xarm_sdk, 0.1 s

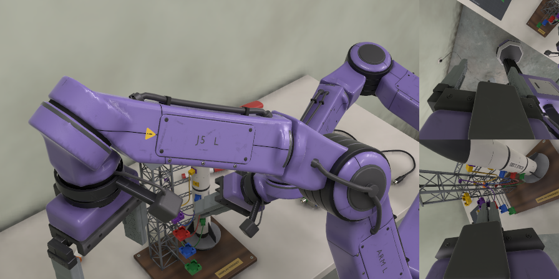R 504 88 227, 74 24 -63, -43 -55 -71, 7. L 368 470 562, 0 0 -100, 0 -100 0, 94. Camera 11 765 1132, 44 -62 -65, -82 -57 -1
right.set_servo_cartesian([503.8, 87.8, 227.4, -131.5, -17.5, -56.8])
right.set_gripper_position(61)
left.set_servo_cartesian([367.8, 470.0, 562.1, 180.0, 0.0, -0.1])
left.set_gripper_position(850)

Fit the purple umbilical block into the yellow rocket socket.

right.set_servo_cartesian([504.9, 76.3, 222.8, -121.6, -16.2, -65.2])
right.set_gripper_position(0)
left.set_servo_cartesian([367.8, 470.2, 562.1, 180.0, 0.0, 0.0])
